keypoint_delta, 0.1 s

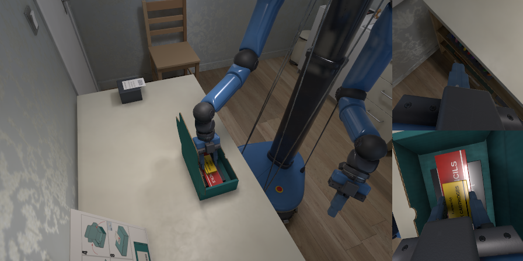R 59 774 541, 11 94 -32, -95 0 -33, 42. L 430 696 311, -34 79 -50, -83 -1 55, 0. Base. Camera 825, 1 73 68, 100 -1 0

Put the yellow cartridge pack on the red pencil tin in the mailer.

R500505500515501505485501494 L500500500497500502504500497 B500500500
